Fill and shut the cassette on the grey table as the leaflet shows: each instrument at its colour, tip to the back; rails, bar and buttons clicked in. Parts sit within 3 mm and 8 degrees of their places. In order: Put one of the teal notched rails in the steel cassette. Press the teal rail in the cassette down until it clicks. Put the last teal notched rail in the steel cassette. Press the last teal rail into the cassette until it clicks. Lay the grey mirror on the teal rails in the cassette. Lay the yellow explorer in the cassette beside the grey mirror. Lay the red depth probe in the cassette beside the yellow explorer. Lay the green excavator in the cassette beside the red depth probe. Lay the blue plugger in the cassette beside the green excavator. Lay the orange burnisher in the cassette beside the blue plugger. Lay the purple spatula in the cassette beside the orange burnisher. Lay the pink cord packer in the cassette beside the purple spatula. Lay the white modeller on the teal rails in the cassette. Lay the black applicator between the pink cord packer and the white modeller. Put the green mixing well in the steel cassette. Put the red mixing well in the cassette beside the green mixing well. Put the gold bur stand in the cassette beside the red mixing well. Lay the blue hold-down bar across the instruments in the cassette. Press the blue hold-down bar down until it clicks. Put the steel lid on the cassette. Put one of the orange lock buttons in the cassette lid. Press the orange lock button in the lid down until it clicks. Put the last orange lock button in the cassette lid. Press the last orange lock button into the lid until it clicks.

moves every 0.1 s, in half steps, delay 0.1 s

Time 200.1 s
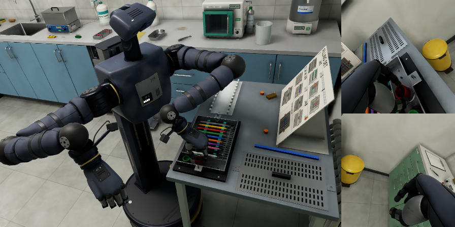C538 R444653358500600500569500427005t515533624i516561625m506544574r490540566l479539559e355632398 L504692425500600501408500538015t515475625i515434625m507456564r490458557l478459552e546623475

L500504500
L500508498
L500508498
L500506500
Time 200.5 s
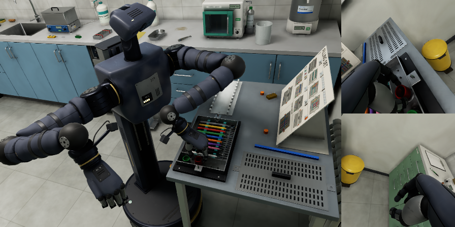C538 R444653358500600500568500427005t515533624i516561625m506544574r490540566l479539559e355632398 L504693425500600501408500538015t515475625i515434625m507456564r490458557l478459552e546624475

L500504500
L500504500
L500506502
L500508502t502493498
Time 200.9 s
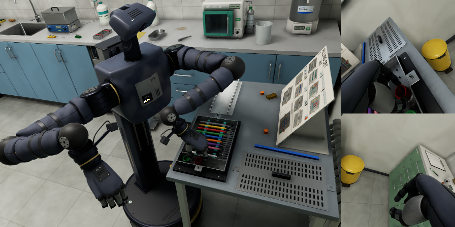C538 R444653358500600500568500427005t515533624i516561625m506544574r490540566l479539559e355632398 L504694424500600501408500538015t515475625i515434625m507456564r490458557l478459552e546624475

hold
L500502500
hold
hold
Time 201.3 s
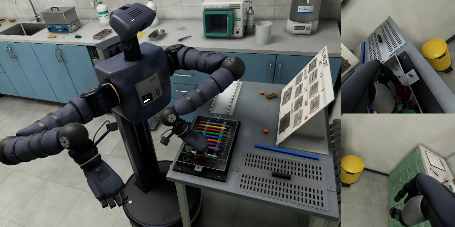C538 R444653358500600500569500427005t515533624i516561625m506544574r490540566l479539559e355632398 L504695425500600501408500538014t516474624i515434625m507456564r490458557l478459552e546625475

Lt501497499i500503499
Lt500500501i500501500
Lt500502500i500499500
Lt500503500i500497500
Lt500503500i500496500
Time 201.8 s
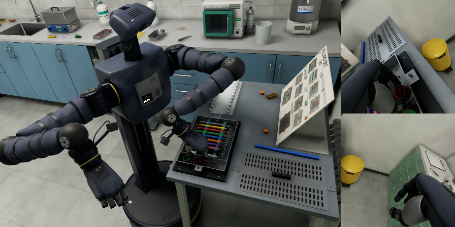C538 R444653358500600500569500427005t515533624i516561625m506544574r490540566l479539559e355632398 L504695425500600501408500538016t515476624i515433626m507456564r490458557l478459552e546625475

Lt500502500i500497500
Li500497500m500501504r500500502l500502502
Lm500500506r501503504l500502503
Lm500501507r500502506l500501502
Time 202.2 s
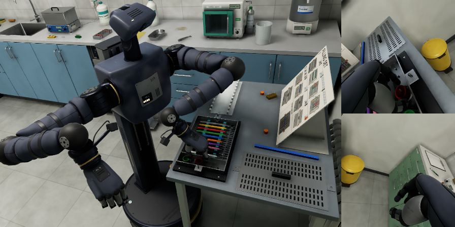C538 R444653358500600500568500427005t515533624i516561625m506544574r490540566l479539559e355632398 L504695425500600501408500538020t515478624i515429625m507456565r490458558l478459553e546625474

Lm500500506r500501505l500500502
Lr500500504l501500502
hold
Lr500500502l501500502
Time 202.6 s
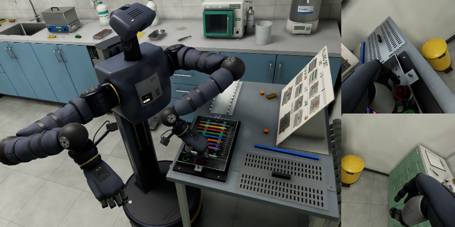C538 R444653358500600500569500427005t515533624i516561625m506544574r490540566l479539559e355632398 L504695425500600501408500538021t515478624i515428625m507457573r490460565l479460557e546625474

L500492500l500500502
L500480500m499500501
L503470505t500508500i500492500l500500502
L510466512
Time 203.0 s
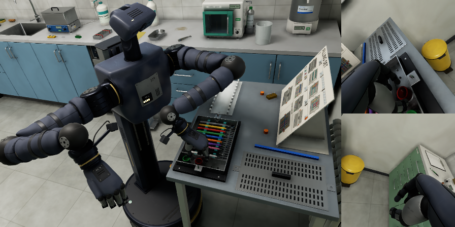C538 R444653358500600500569500427005t515533624i516561625m506544574r490540566l479539559e355632398 L504692425500600501408500538021t515478624i515428625m506457574r490460566l478461558e546624475

L525470524500496500500
L543476541500494500500i500498500e540480544
L558480557500492500500e548474559
L569484567500488500500e546456571
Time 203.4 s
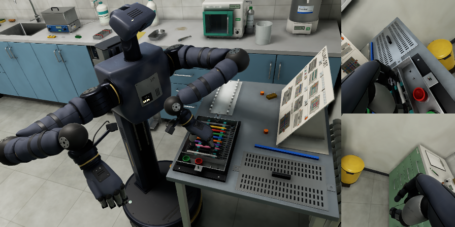C538 R444653358500600500569500427005t515533624i516561625m506544574r490540566l479539559e355632398 L513686433500600500406500535032t515486624i515420625m506457574r490460566l478460559e554618484

L573486571500486500500e545458579
L572488573500484500500e546478586
L574492573502484500500e547494592
L575492571502484500500e541498595
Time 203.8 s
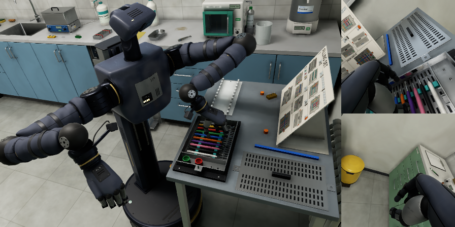C538 R444653358500600500568500427005t515533624i516561625m506544574r490540566l479539559e355632398 L527683447500600500403500525032t515486624i515420625m506457574r490460566l478460559e562613498

L575494571500484500500e536500600
L574494573500484500500e529504605
L574494573502484498500e523510606
L572496573502486498500e514514609
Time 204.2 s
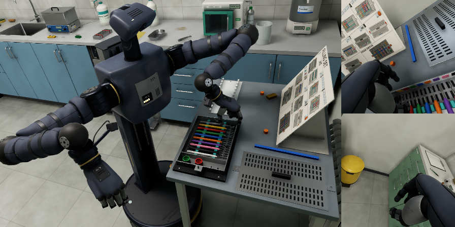C538 R444653358500600500569500427005t515533624i516561625m506544574r490540566l479539559e355632398 L545682465499600500401499511032t515486624i515420625m506457574r490460566l478460559e571614527

L575496571500486500500e505514616
L575496571500484500500
L574496573500484498500
L572498573500484498500
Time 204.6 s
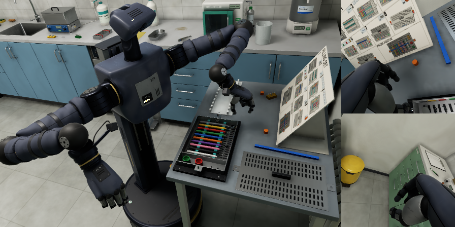C538 R444653358500600500569500427005t515533624i516561625m506544574r490540566l479539559e355632398 L562681481499600500400499500032t515486624i515420625m506457574r490460566l478460559e571619553

L573498571500484500500
L575500571500484500500
L575500571500484498500
L574500573502484498500
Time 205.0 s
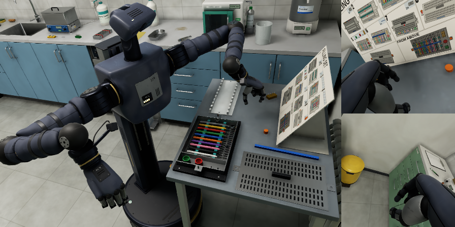C538 R444653358500600500569500427005t515533624i516561625m506544574r490540566l479539559e355632398 L579681497499600499401499488032t515486624i515420625m506457574r490460566l478460559e565627575

L574502573502484500500
L573502571500484500500
L571502569500486498500
L569504567500486498500
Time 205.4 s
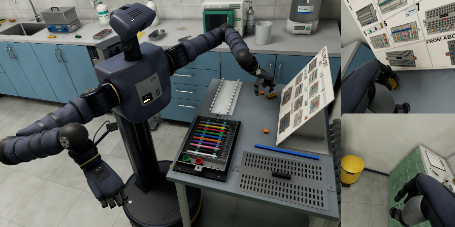C538 R444653358500600500569500427005t515533624i516561625m506544574r490540566l479539559e355632398 L593681511499600500403499478032t515486624i515420625m506457574r490460566l478460559e559633585

L562506562500488498500
L551506550500494498500
L539506538500496498500
L527508526
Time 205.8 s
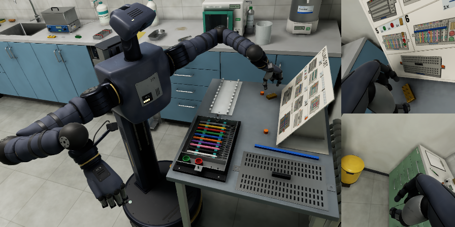C538 R444653359500600500569500427005t515533624i516561625m506544574r490540566l479539559e355632398 L607683525500600500404500471032t515486624i515420625m506457574r490460566l478460559e552637593

L514506512
L505504505
L500500502500500500500
hold
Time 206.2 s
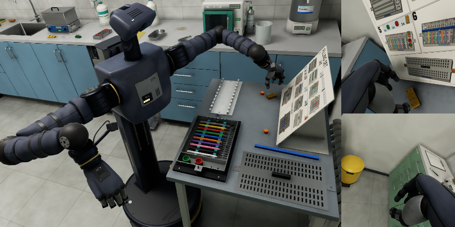C538 R444653358500600500569500427005t515533624i516561625m506544574r490540566l479539559e355632398 L609684526500600500404500470032t515486624i515420625m506457574r490460566l478460559e552638594

hold
hold
L498516500
L496530499
L496534501
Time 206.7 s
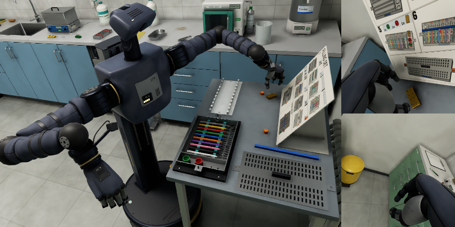C538 R444653358500600500569500427005t515533624i516561625m506544574r490540566l479539559e355632398 L608686526500600500404500470032t515486624i515420625m506457574r490460566l478460559e551638594

L498534502
L500532500
L500528500
L500524500
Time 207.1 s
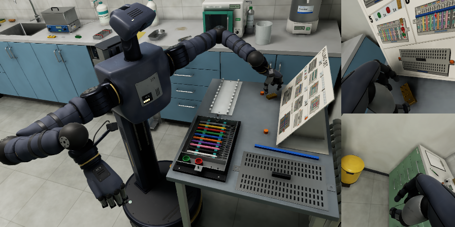C538 R444653358500600500569500427005t515533624i516561625m506544574r490540566l479539559e355632398 L608693526500600500404500470032t515486624i515420625m506457574r490460566l478460559e551638594

L500518500
hold
hold
hold
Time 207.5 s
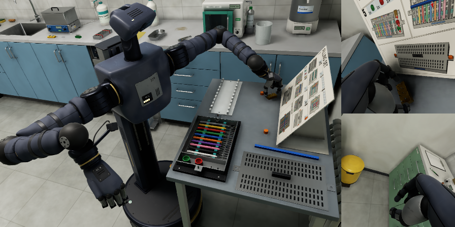C538 R444653358500600500569500427005t515533624i516561625m506544574r490540566l479539559e355632398 L608696527500600500404500470032t515486624i515420625m506457574r490460566l478460559e552638593

Lt500494500i500505500
hold
Li500505500
Lt500496500i500505500
Lt500497500i500505500
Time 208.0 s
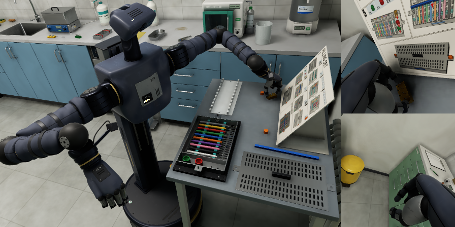C538 R444653358500600500568500427005t515533624i516561625m506544574r490540566l479539559e355632398 L608696527500600500404500470025t515480624i515425626m506457574r490460566l478460559e552638594

Lt500497500i500505500
Lt500496500i500506500
Lt500499500i500503500
Lt500494499i500507498m500500498r500500498l500500498
Li501507498m501500497r500500497
Lt500491498i500509498l501500497
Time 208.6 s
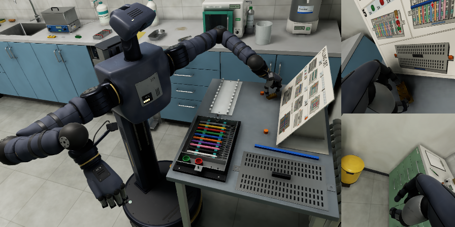C538 R444653358500600500569500427005t515533624i516561625m506544574r490540566l479539559e355632398 L608696527500600500404500470021t515479624i515429625m506457573r490460565l478460559e552638594

Lm500500497r500500497
Lm500500497r500500497l501499498
Li501508499m500500497l500500498
L500500500m500500497r500500497l500500498
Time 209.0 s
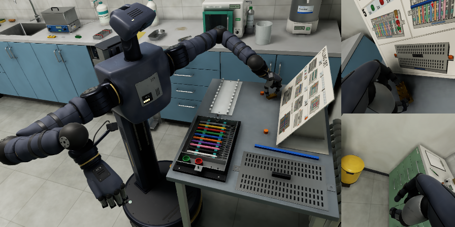C538 R444653358500600500568500427005t515533624i516561625m506544574r490540566l479539559e355632398 L608696527500600500404500470020t515478624i514429625m506456569r490460561l479460556e552638594

L500494500m500500497l500500498
L500480500
L500464500t500493499m500499498r500499498l500499498e496506501
L500452500e496506501
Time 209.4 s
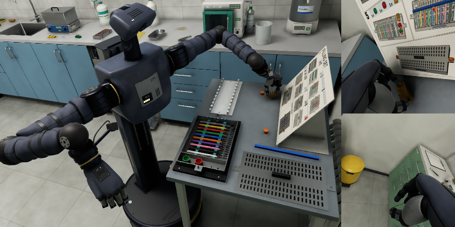C538 R444653358500600500569500427005t515533624i516561625m506544574r490540566l479539559e355632398 L608693527500600500404500470020t515478624i515429626m507456566r490460559l479460554e551638594

L493454493e503502496
L483466479t500492499m500500499r500498499
L467476461502504500500
L452482441502508500500
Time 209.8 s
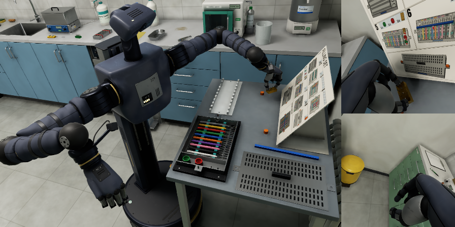C538 R444653359500600500569500427005t515533624i516561625m506544574r490540566l479539559e355633398 L604684522500600500404500471021t515478624i515429626m507456565r490458557l478459552e553637592

L442486427500512500500
L435490420500514500500
L433492420500516502500e537462443
L433494418500516502500e540460435
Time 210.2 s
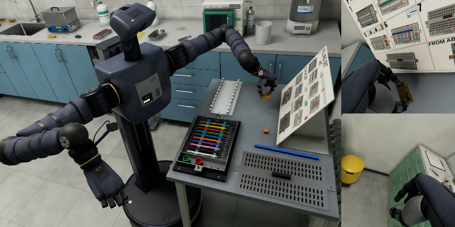C538 R444653358500600500568500427005t515533624i516561625m506544574r490540566l479539559e355633398 L590682505500600500402500482020t515478624i515429626m507456565r490457557l478459552e561631581

L433492418500516500500e539462427
L431496417500518500500e536462420
L431496417500518502500e531462412
L431498417500516502500e528466405
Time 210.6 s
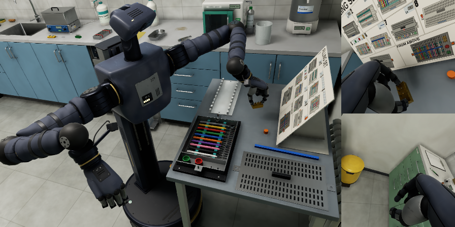C538 R444653358500600500568500427005t515533624i516561625m506544574r490540566l479539559e355633398 L575681487500600500400500494020t515478624i515429626m507456565r490457557l478459552e569622563

L431498417500516500500e523472398
L433498418498516500500e513472395
L433500418498516502500e505472396
L431500417500518502500
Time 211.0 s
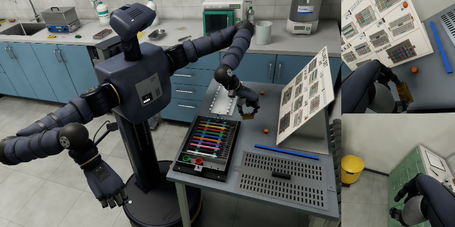C538 R444653358500600500568500427005t515533624i516561625m506544574r490540566l479539559e355632398 L560681468500600500400500507020t515478624i515429626m507456565r490457557l478459552e572616539

L431500417500518500500
L433500418500516500500
L433502418500516502500e478492400
L433502418498518502500e471494405
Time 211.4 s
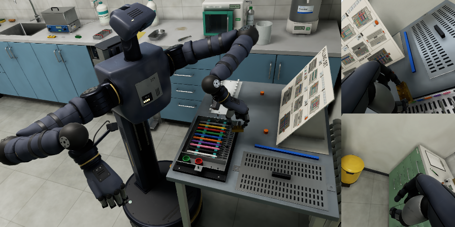C538 R444653358500600500568500427005t515533624i516561625m506544574r490540566l479539559e355632398 L546681452500600501402500518020t515478624i515429626m507456565r490457557l478459552e570614521

L433502418498518500500e467498408
L431504419498516500500e461502409
L433508422500516500500e458504415
L438508424500514500500e455504423
